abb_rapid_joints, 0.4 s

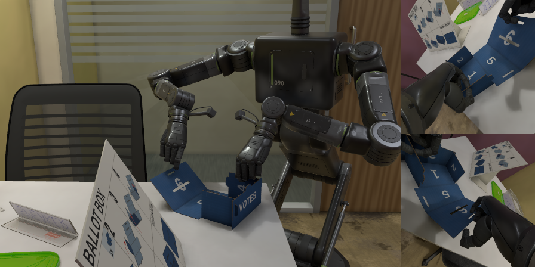R joints 62 57 -71 115 45 -54 29, 494 -195 75, 11 -7 -99, 84 54 5, 28, tips 14 17 107, 16 77 108, 6 44 74, -10 40 66, -21 39 59. L joints 55 23 -70 115 20 -92 72, 449 19 61, 0 -4 -100, -100 6 0, 0, tips 17 -33 107, 20 -47 105, 6 -45 63, -10 -43 56, -22 -42 51. Torso joints 221. Base. Camera 1323 462 483, -79 -54 -27, -56 83 0
T_ROB_R: MoveAbsJ [61.8,56.7,-71.0,114.8,45.1,-54.4,28.7], vmax, fine, tool0;
T_ROB_R: g_MoveTo 28.1;
T_ROB_R: Set_thumb [14.5,17.1,106.6];
T_ROB_R: Set_index [16.2,76.8,108.0];
T_ROB_R: Set_middle [6.4,43.6,74.0];
T_ROB_R: Set_ring [-10.0,40.1,65.9];
T_ROB_R: Set_little [-21.3,38.9,59.5];
T_ROB_L: MoveAbsJ [54.8,23.4,-70.1,114.5,19.8,-92.1,71.6], vmax, fine, tool0;
T_ROB_L: g_MoveTo 0.0;
T_ROB_L: Set_thumb [17.3,-33.5,106.8];
T_ROB_L: Set_index [20.2,-46.9,104.9];
T_ROB_L: Set_middle [6.5,-44.6,63.2];
T_ROB_L: Set_ring [-10.2,-42.8,55.8];
T_ROB_L: Set_little [-22.1,-42.1,50.8];
Set_torso [221.5];
Set_base [0.0,0.0,0.0];

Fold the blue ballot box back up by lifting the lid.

T_ROB_R: MoveAbsJ [64.4,56.5,-69.2,118.9,47.2,-59.6,30.6], vmax, fine, tool0;
T_ROB_R: g_MoveTo 26.7;
T_ROB_R: Set_thumb [20.1,17.6,106.0];
T_ROB_R: Set_index [16.2,76.8,108.1];
T_ROB_R: Set_middle [6.5,43.7,74.1];
T_ROB_R: Set_ring [-10.1,40.2,65.2];
T_ROB_R: Set_little [-20.7,39.0,59.1];
T_ROB_L: MoveAbsJ [54.2,23.3,-70.8,113.9,19.1,-91.5,71.7], vmax, fine, tool0;
T_ROB_L: Set_thumb [19.2,-46.4,98.3];
T_ROB_L: Set_index [23.4,-32.8,95.3];
T_ROB_L: Set_middle [6.5,-44.6,63.1];
T_ROB_L: Set_ring [-10.6,-42.3,55.6];
T_ROB_L: Set_little [-21.7,-42.1,50.7];
